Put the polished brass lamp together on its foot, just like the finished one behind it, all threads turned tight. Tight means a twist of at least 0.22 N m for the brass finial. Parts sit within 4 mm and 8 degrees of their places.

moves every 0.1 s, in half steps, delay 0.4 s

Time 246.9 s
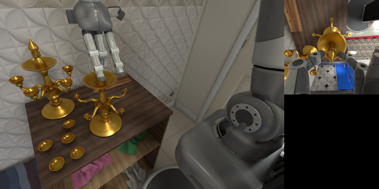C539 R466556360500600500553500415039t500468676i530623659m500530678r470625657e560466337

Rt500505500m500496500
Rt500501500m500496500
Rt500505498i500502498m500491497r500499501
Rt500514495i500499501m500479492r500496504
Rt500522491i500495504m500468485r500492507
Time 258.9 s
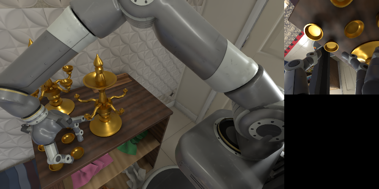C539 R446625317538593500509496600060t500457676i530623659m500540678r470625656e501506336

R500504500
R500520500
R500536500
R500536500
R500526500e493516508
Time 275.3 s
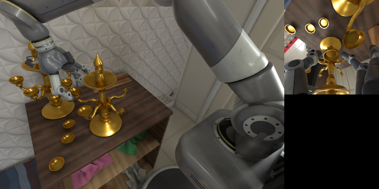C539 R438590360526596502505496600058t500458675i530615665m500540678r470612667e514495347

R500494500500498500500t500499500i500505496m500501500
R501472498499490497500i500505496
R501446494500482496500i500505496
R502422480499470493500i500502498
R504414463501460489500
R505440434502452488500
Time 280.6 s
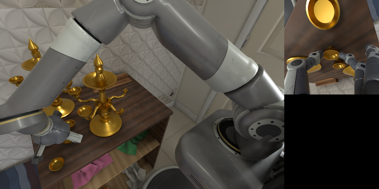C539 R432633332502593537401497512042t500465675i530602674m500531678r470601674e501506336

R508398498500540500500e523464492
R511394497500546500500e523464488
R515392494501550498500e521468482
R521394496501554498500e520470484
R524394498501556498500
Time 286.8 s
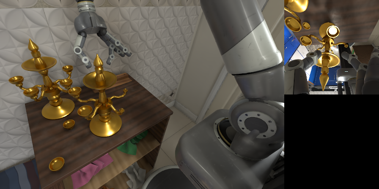C539 R461565378517593469589499546060t500458675i530621660m500540678r470625657e533482351

R498520393504500500500
R488524395504498500500
R479528399506498501500
R470530401506500501500
R465534403506500501500
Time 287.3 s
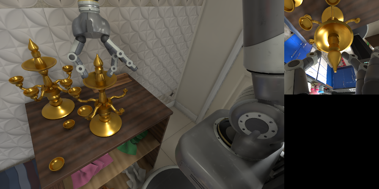C539 R466563350508595470598498522060t500458675i530621660m500541678r470625657e547469334

R457542409506500501500
R452548418504500500500
R447560431504500500500
R443570445503500502500
R444582462503500504500
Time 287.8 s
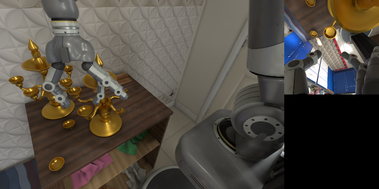C539 R460571322508597475597497522060t500458675i530621660m500541678r470625657e544468326

R444590480503500504500e428548510
R450594495e430554514
R457598508501500503500e437558515
R465602513e442558513
R473600515e449554513
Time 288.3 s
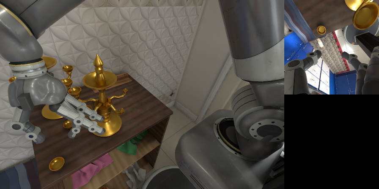C539 R445589305509597480597496522060t500458675i530621660m500541678r470625657e527477325

R482584511e461546513
R493564508
R499534506
R500510504
hold
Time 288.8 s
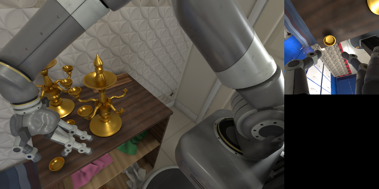C539 R434616305509598480597496522060t500458675i530621660m500541678r470625657e509493328

hold
R501520503
R502538501
R500540500
R500528500
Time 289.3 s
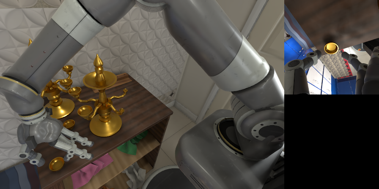C539 R433625306508598480597497522060t500458675i530621660m500541678r470625657e505497330

R500512500
R500504500
R500500500
Rt500504500i500503497m500496500
Rm500495500
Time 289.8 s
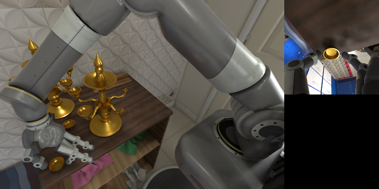C539 R433632307508598480597496522060t500458675i530621660m500541678r470625657e502501330

Rt500504500
Rt500504500m500495500
Rt500504500m500495500
Rt500504500m500495500
Rt500504500m500495500
Rt500501500m500497499
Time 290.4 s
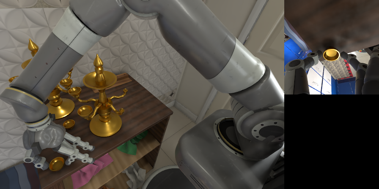C539 R433633307508598481597497522053t500461675i530620661m500537678r470625657e502501330

Rt500507499i500502499m500488497r500496503
Rt500512497i500498502m500480494r500493506
Rt500514496i500493505m500478493r500493506
Rt500516496i500492506m500478493r500492506
Ri500492506r500492506
Ri500492505r500492506
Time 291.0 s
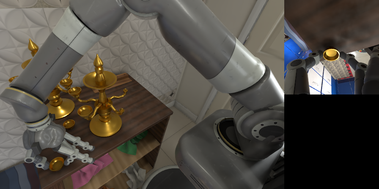C539 R433633307508598481597497522045t500464676i530621661m500532678r470624658e502501330

Ri500492505r500492505
Ri500492505r500492505
Ri500492505r500493504
Ri500493504r500492504
hold
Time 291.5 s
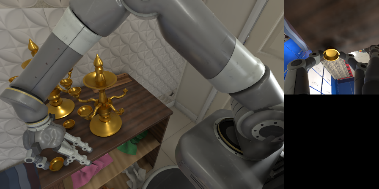C539 R433633307508598481597497522042t500465675i530611668m500531678r470612667e502501330

Rr500494503
Ri500498501r500494502
R500498500
R502490501
R504478500500502500500
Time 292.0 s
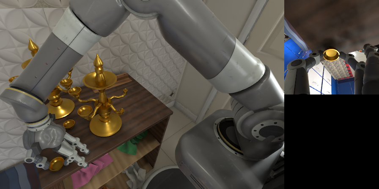C539 R433633307508598481597497522042t500465675i530600675m500531678r470600674e502501330

R512458500500508500500
R522438498500512500500
R539422499500516500500
R555412501501520498500e571426496
R566412505501524498500
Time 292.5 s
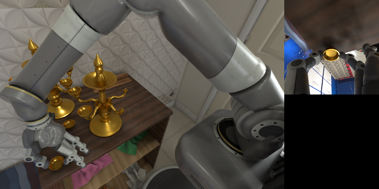C539 R433631307508598480598497522042t500465675i530598675m500531678r470594676e503500330

R571416508498526499500
R576420512498526499500
R577422518498526499500
R578424525498524499500
R578426532498524499500
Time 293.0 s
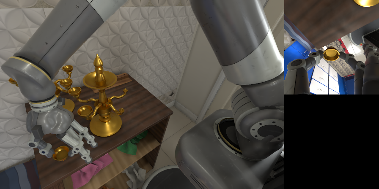C539 R445610307504598480600497505042t500465675i530598675m500531678r470594676e520482328

R577432543499522497500
R574436553499520497500
R568440563498514499500
R564444570498508499500
R559450579
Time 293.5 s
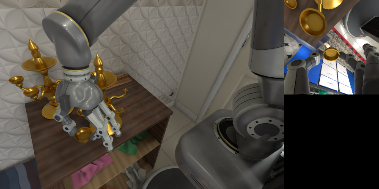C539 R465589312497598479598499480042t500465675i530598675m500531678r470594676e549465321

R552456587
R544460593498500499500
R537464598
R527470604
R516480607
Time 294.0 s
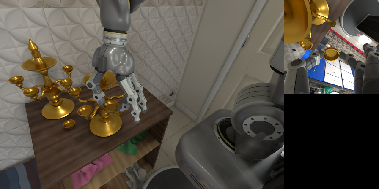C539 R484573329494597479595499469042t500465675i530598675m500531678r470594676e570460313

R501498608500500500500
R491518603
R485550583
R483576559
R489576533502500501500
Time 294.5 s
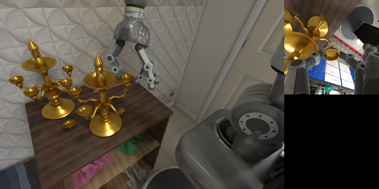C539 R493564356494597478595499469042t500465675i530598675m500531678r470594676e570460316

R495562513
R499534502
hold
R501500498
hold
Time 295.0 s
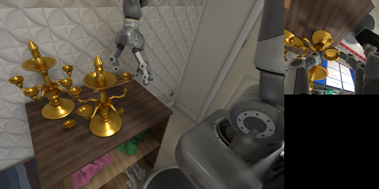C539 R490578376494597477595499469042t500465675i530598675m500531678r470594676e558465332

hold
R500508500
R500518500499500502500
R500520500
R500518500
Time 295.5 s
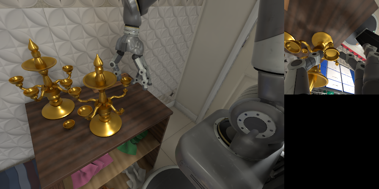C539 R490582376493597477595500469042t500465675i530598675m500531678r470594676e556465333

R500514500
R500512500
hold
hold
R500500500
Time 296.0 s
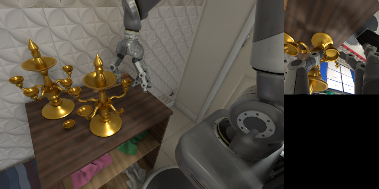C539 R490586376492597477595500469042t500465675i530598675m500531678r470594676e555466334

hold
hold
hold
R500504500
R500510500t500511497m500484496
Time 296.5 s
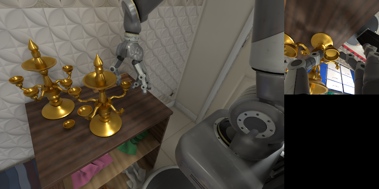C539 R489588376492597477595500469042t500465675i530598675m500531678r470594676e554466335

Rt500504499m500494499
R502502501t500499500m500501500
Rt500498500m500502500
Rt500497500m500503500
Rt500496500m500503500
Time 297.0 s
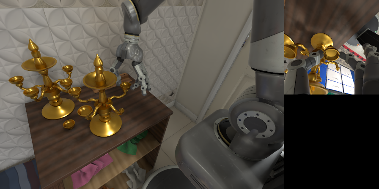C539 R489590376492597477595500469043t500465675i530598675m500531678r470594676e554467335

Rt500493500i500513492m500507500r500513493
Rt500495500i500516490r500522488
Ri500516490
Ri500515489r500513492
Ri500511491r500511492
Ri500508493r500509493
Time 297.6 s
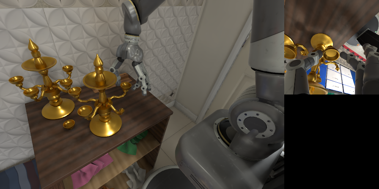C539 R490590376492597477595500469053t500460676i530600674m500536678r470596675e554467336

hold
Rr500502498
R500496500i500501499
R499470497
R500438496r500503497
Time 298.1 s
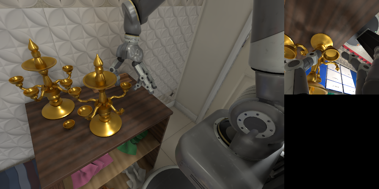C539 R490590376492597477595500469060t500457675i530622659m500540678r470623659e554467336

R500412491498500499500
R500398484497496501500
R498396476496488500500
R497396469497478498500
R495398463497468498500
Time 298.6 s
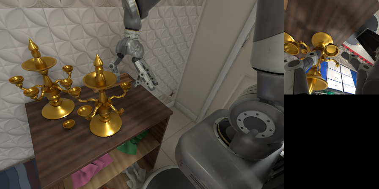C539 R490583376492597477595500469060t500457675i530624657m500540678r470622659e556465333

R495402456497462498500
R494406446497458498500
R490410440495456497500
R487414433495452497500
R485420428495450497500
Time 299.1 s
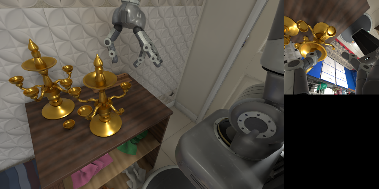C539 R489555369496597475599500483060t500457675i530624657m500540678r470623659e564462324

R483426420495448497500
R479432415495446497500
R472442411495446497500
R465452407497444496500
R455466404497442496500
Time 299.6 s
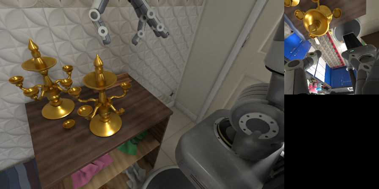C539 R487530352508596473597499525060t500457675i530624657m500541678r470623659e566461319

R450480408496444495500
R465492444497464498500
R487498482
hold
hold
